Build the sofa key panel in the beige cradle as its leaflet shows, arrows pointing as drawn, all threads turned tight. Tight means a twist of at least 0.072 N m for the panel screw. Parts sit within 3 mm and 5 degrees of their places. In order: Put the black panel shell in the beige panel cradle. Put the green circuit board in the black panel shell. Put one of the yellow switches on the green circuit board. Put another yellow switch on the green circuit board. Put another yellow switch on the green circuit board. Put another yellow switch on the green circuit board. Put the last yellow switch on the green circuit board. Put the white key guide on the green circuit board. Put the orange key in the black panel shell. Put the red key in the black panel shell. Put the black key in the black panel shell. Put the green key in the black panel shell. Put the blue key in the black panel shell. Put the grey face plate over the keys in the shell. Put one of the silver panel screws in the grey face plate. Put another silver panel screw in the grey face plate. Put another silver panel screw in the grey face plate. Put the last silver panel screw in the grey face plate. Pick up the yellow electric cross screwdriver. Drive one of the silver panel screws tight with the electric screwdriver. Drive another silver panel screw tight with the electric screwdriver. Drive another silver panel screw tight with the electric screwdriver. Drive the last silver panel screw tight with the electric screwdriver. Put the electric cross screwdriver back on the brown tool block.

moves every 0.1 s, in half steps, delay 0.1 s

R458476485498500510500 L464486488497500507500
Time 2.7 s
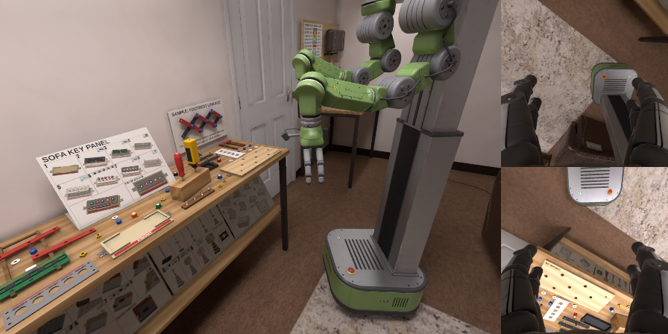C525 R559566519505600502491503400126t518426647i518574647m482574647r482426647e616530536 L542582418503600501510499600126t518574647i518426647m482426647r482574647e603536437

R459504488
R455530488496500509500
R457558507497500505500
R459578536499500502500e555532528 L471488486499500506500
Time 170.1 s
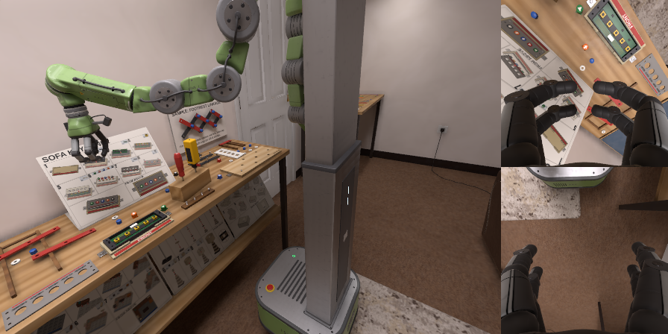C525 R604658550501600500422501563126t518426647i518574647m482574647r482426647e561555506 L363562434500600500512500401019t518518631i518483631m482482631r482518631e448515431

B520455500
B517464501
B512474501
B507486500
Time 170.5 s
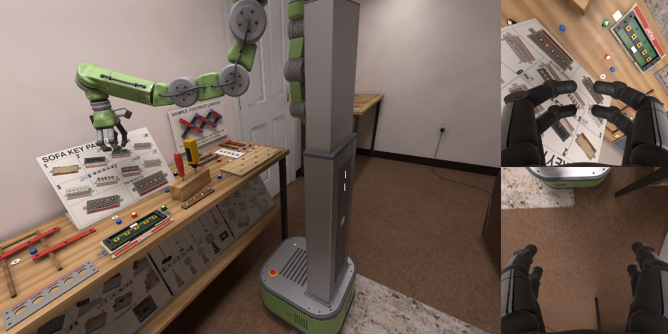C525 R609658570500600499422501563126t518426647i518574647m482574647r482426647e565555523 L369562453500600500512500401019t518518631i518483631m482482631r482518631e452515448

hold
hold
hold
hold
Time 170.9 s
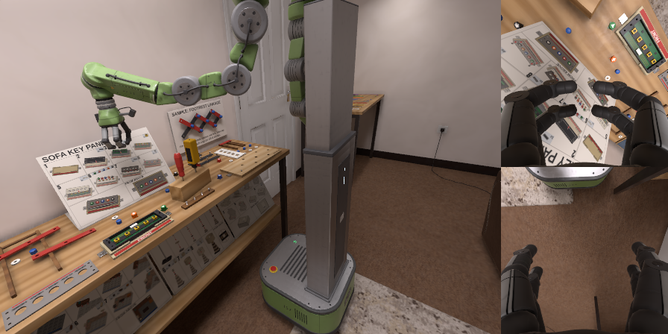C525 R609657572501600500422501563126t518426647i518574647m482574647r482426647e566555524 L369562455500600500512500401019t518518631i518483631m482482631r482518631e452515449

hold
hold
hold
hold
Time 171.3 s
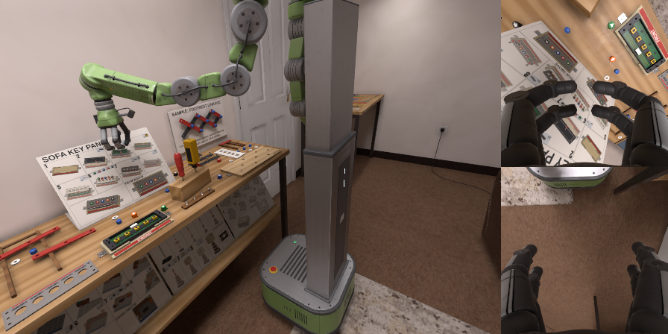C525 R609658572501600500422501562126t518426647i518574647m482574647r482426647e566555524 L369562455500600500512500401019t518518631i518483631m482482631r482518631e452515450

hold
hold
R505512498e501508487 L516502494e455486525
R505528498e501524487 L517518497e455502525
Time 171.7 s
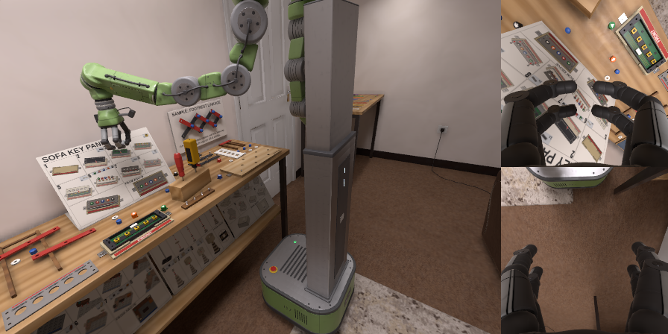C525 R609657571501600500422501562126t518426647i518574647m482574647r482426647e566556524 L368562454500600500512500401019t518518631i518483631m482482631r482518631e452516450

R507544499e502538490 L519534498e455518525
R506552501e504542491 L517542497e456524524
R504550500e502542490 L515542496e456522524
R505540498e500540487 L514532493e453518525
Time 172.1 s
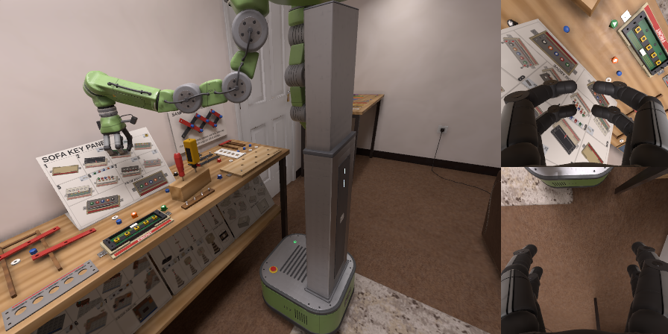C525 R609667572501600500422501562126t518426647i518574647m482574647r482426647e566565524 L369571455500600500512500401019t518518631i518483631m482482631r482518631e452525450

R506524496e498530486 L514516493e454504523
hold
hold
hold
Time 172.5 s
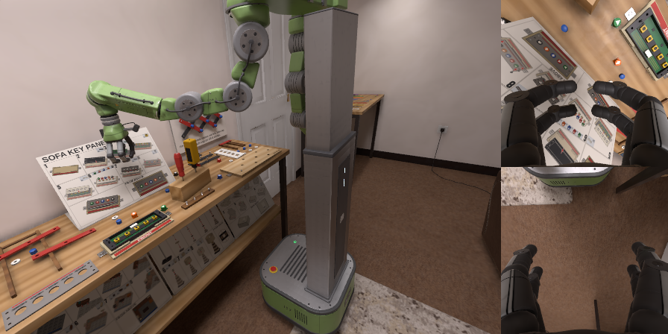C525 R609670571501600500422501562126t518426647i518574647m482574647r482426647e565569524 L369576454501600500512500401019t518518631i518483631m482482631r482518631e452528450

L515488496
hold
Lt500503503i500497503m500498503r500503503
Lt500515512i500484512m500485512r500515512
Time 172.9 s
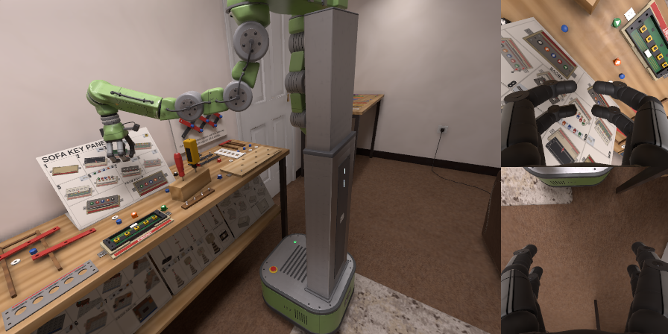C525 R609670571501600500422501562126t518426647i518574647m482574647r482426647e566568524 L369575455501600500512500401019t518518631i518483631m482482631r482518631e452528450

Lt500535517i500463517m500464517r500536517
Lt500547513i500453513m500453513r500547513
Lt500541505i500458505m500458505r500542505
Lm500474499r500526499
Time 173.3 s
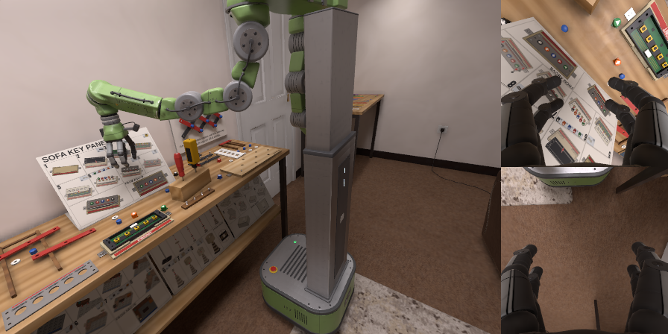C525 R609670571501600500422501562126t518426647i518574647m482574647r482426647e566568524 L369575454501600500512500401081t518549648i518452648m482452648r482548648e452528450

Lt500510498i500489498
hold
Lr500500499
L525496507500504504500t500490500i500505500m500506500r500494500
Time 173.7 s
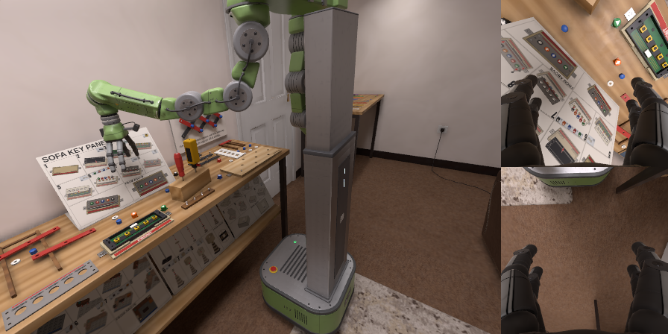C525 R609670571501600500422501562126t518426647i518574647m482574647r482426647e566568524 L369575455501600500512500401126t518573647i518427647m482426647r482574647e452528450

L544506529499508502500t500486500i500511500m500512500r500488500
L562520556500512500500t500488500i500512500r500488500
L578530574500516500500t500493499i500511499m500510499r500489499
L592540587499518497500t500495500i500511500m500511500r500489500
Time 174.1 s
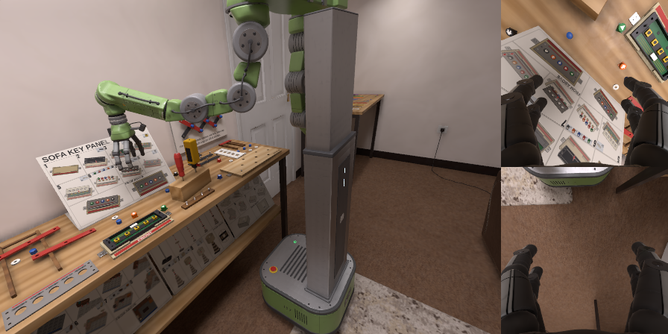C525 R609670571501600500422501562126t518426647i518574647m482574647r482426647e566568524 L375578464500600500505500400106t518560647i518438647m482437647r482562647e460534455

L597550594500520496500t500496500i500511500m500511500r500488500
L602556594499520493500t500495500i500512500m500512500r500489500
L604562590498520490500t500494500i500505500m500504500r500495500
L606568589498520490500t500493500i500505500m500504500r500496500
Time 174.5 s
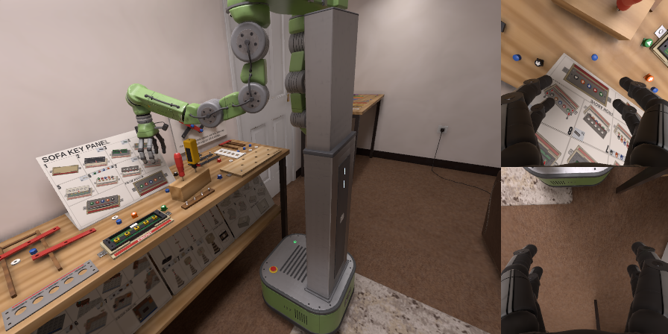C525 R609670571501600500422501562126t518426647i518574647m482574647r482426647e566568524 L390584486499600500491499400087t518554647i518451647m482450647r482549647e472540462

L607566587498520490500t500497500i500501500m500501500
L606564585497522492500t500501500i500507500m500507500r500492500
L604566584497522492500t500501500i500501500m500502500r500499500
L605566582497520492500t500499500m500501500
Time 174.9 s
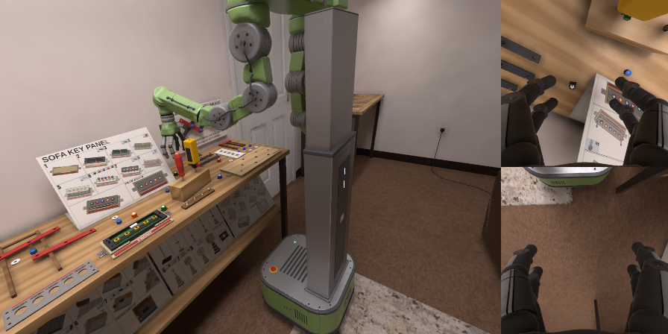C525 R609670571501600500422501562126t518426647i518574647m482574647r482426647e566568524 L405590508499600499475499403080t518551647i518455647m482454647r482544647e481546468

L600560580497520492500t500494500i500504500m500505500r500496500
L598560579496522494500t500496500i500499500m500499500r500501500
L596556578496522494500t500497500i500503500m500504500r500497500
L596556578496520494500i500497500m500498500r500503500
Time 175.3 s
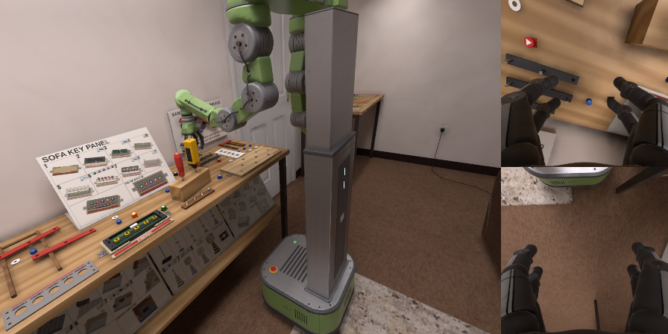C525 R609670571501600500422501562126t518426647i518574647m482574647r482426647e566568524 L421597530500600499461499408074t518547647i518456647m482456647r482543647e486549475

L593552579497520496500i500498500
L591552575497522496500
L588550572497520496500
L583548563496518498500
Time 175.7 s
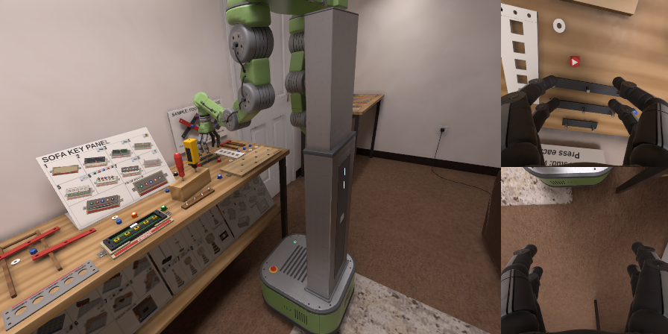C525 R609670571501600500422501562126t518426647i518574647m482574647r482426647e566568524 L437604551500600498447498415076t518546647i518454647m482455647r482545647e489550485

L577546553496518498500
L567544540496514498500
L558542527496508498500
L548538511497504496500
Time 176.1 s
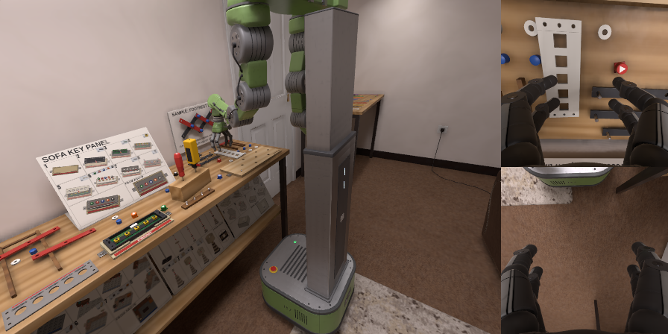C525 R609670572501600500422501562126t518426647i518574647m482574647r482426647e566568524 L451609567500600497438498421076t518546647i518454647m482455647r482546647e492549494

L538536498
L531536486495502497500
hold
hold
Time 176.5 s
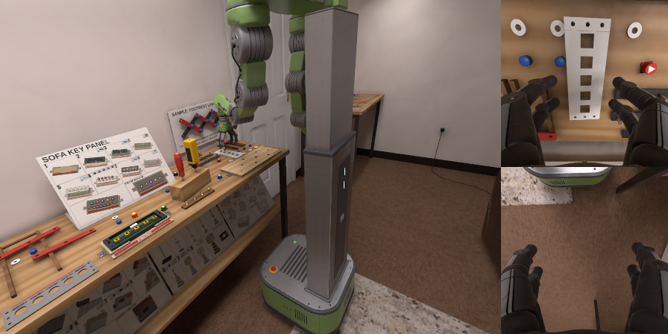C525 R609670572501600500422501562126t518426647i518574647m482574647r482426647e566568524 L455610574500600499437499422076t518546647i518454647m482455647r482546647e492547498

hold
L514536460495502497500
L507546461503500495500
L501558461509500491500
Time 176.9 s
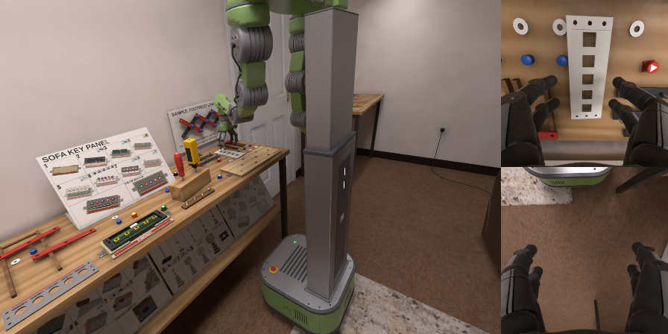C525 R609670571501600500422501562126t518426647i518574647m482574647r482426647e566568524 L455611575500600500437500422076t518546647i518454647m482455647r482546647e492548497

L505564460506500492500
L511564463
L515554467
L517546468
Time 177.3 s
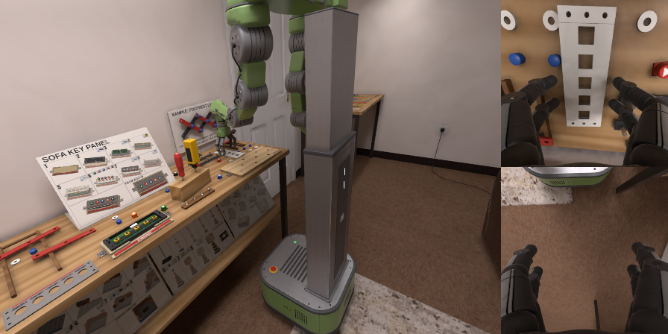C525 R609670571501600500422501562126t518426647i518574647m482574647r482426647e566568524 L453619573504600505438507422076t518546647i518454647m482455647r482546647e491551494

L516534470
R505502498 L515528467
hold
L517526464t500497500i500503500m500503500r500497500
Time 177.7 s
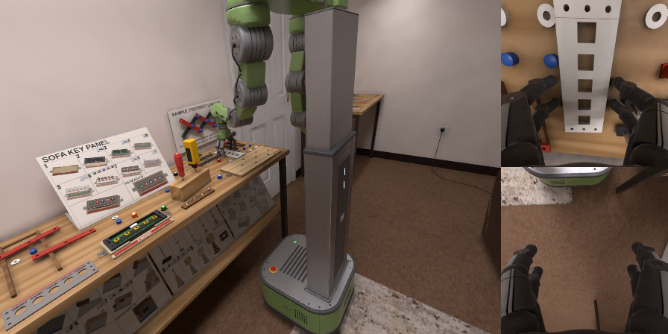C525 R609670572501600500422501562126t518426647i518574647m482574647r482426647e566568524 L453621574504600505438507422076t518546647i518454647m482455647r482546647e491551495

Lt500492500i500508500m500508500r500492500
Lt500488500i500512500m500512500r500488500
Lt500488500i500512500m500512500r500488500
Lt500498500i500503500m500503500r500497500
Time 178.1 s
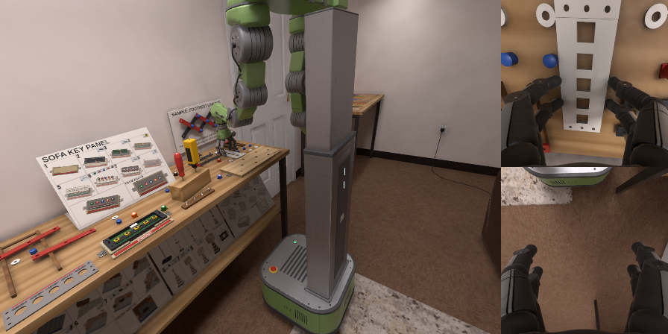C525 R609670572501600500422501562126t518426647i518574647m482574647r482426647e566568524 L453621574504600505438507422058t518538647i518463647m482462647r482537647e491551495

Lt500496499i500507499m500508499r500494499
Lt500495499i500508498m500510498r500493499
Lt500489498i500514497m500515497r500486497
Lt500489498i500515497m500516497r500485497
L519524465t500488498i500516497m500516497r500485497
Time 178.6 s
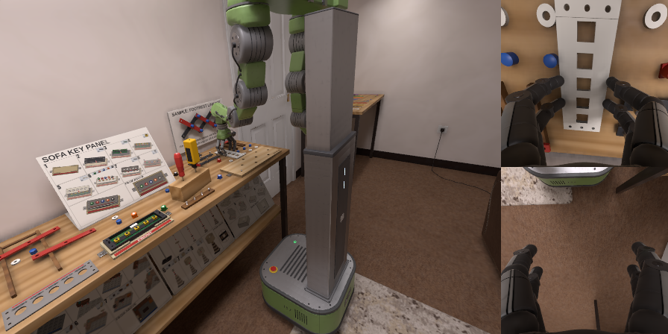C525 R609670572500600500422501562126t518426647i518574647m482574647r482426647e566568524 L453620574504600505438507422051t518533646i518465646m482465647r482535646e491550495

Li500516497m500516497r500485498
L516526466t500491498i500517496m500518496r500483497
L516524466t500490498i500518496m500519496r500481496
Lt500489497i500519495m500520495r500480495
Lt500488497i500521495m500521495r500478495
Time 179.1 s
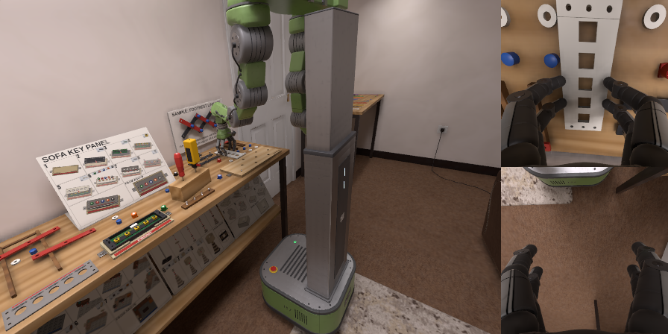C525 R609670572501600500422501562126t518426647i518574647m482574647r482426647e566568524 L453620574504600505438507422051t518533646i518466646m482466647r482535646e491551495

Lt500487497i500522494m500523494r500477494
L517524464t500486497i500523494m500524494r500475494
Lt500485496i500525493m500525493r500474493
Lt500484496i500526493m500527492r500473493
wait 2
L516524466
L513522467
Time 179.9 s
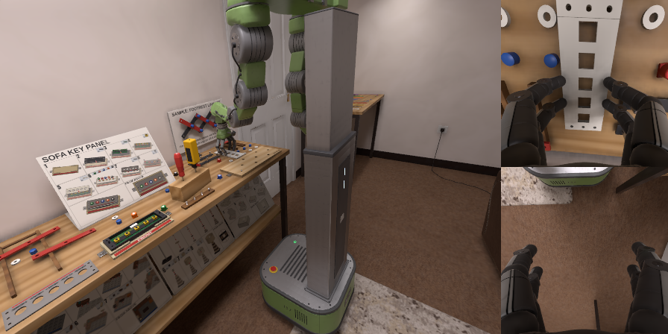C525 R609670572501600500422501562126t518426647i518574647m482574647r482426647e566568524 L453620574504600505438507422051t518533646i518466646m482466647r482535646e491551495

hold
hold
hold
L519524465
L519522465
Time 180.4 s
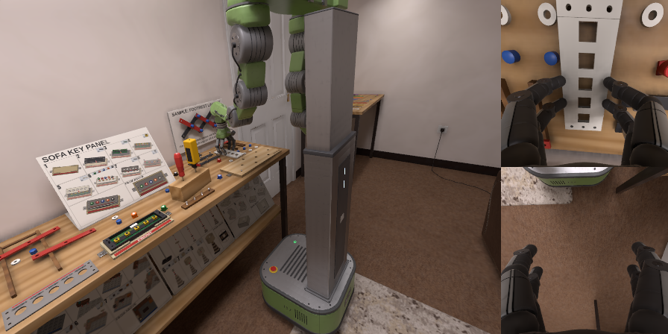C525 R609670572501600500422501562126t518426647i518574647m482574647r482426647e566568524 L452619574504600505438507422051t518533646i518466646m482466647r482535646e490550495

L517522464
L517522464
hold
L518522466
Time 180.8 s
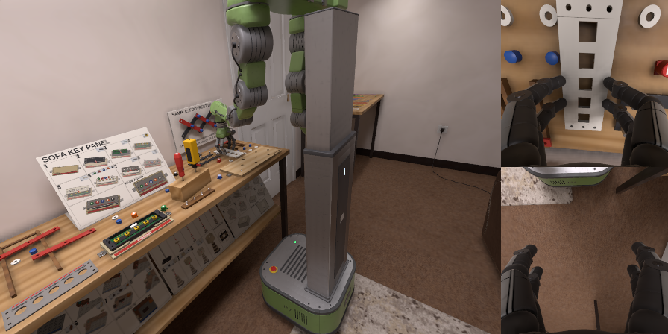C525 R609670572501600500422501562126t518426647i518574647m482574647r482426647e566568524 L452618574504600505438507422051t518533646i518466646m482466647r482535646e490550495

L518520466
L516516466
L517508464
L517496464495502497500
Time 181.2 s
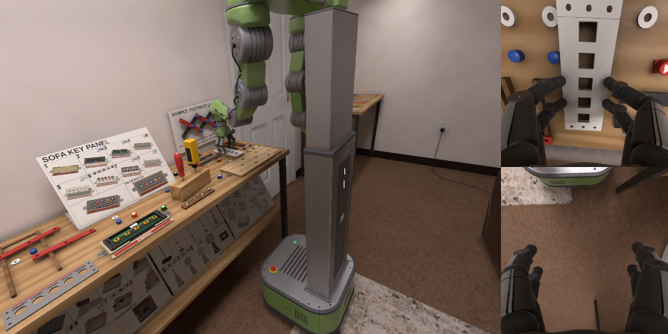C525 R609670572501600500422501562126t518426647i518574647m482574647r482426647e566568524 L452615574504600506438507422051t518533646i518466646m482466647r482535646e490550494

L513484462495506497500
L506472459495514497500
L486466440492528498500
Re502502490 L461462422492540498500e442450524
